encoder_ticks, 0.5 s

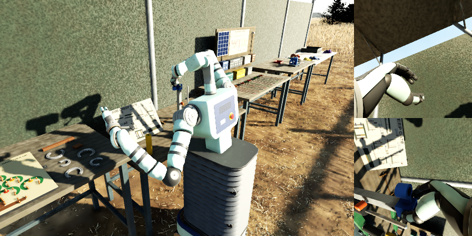R joints 140 53 -95 119 139 -135 123, 435 -144 437, -3 -64 -77, 100 -4 -1, 30, tips 13 16 105, 20 59 106, 6 59 105. L joints -17 42 64 120 136 -37 -18, 352 511 454, 89 -39 -22, -33 -24 -91, 33, tips 13 -17 104, 20 -62 105, 6 -62 105. Torso joints 202. Base. Camera -591 1046 883, 60 -69 -41, -76 -65 -2
3638,2648,963,3397,3624,508,3448,30,13,16,105,20,59,106,6,59,105,1859,2529,2772,3414,3599,1624,1845,33,13,-17,104,20,-62,105,6,-62,105,202,0,0,2048

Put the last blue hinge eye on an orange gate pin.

3632,2644,956,3405,3608,513,3457,16,14,33,101,19,50,104,5,51,103,1858,2529,2772,3414,3600,1623,1845,33,13,-17,105,20,-61,105,6,-62,105,202,0,0,2048
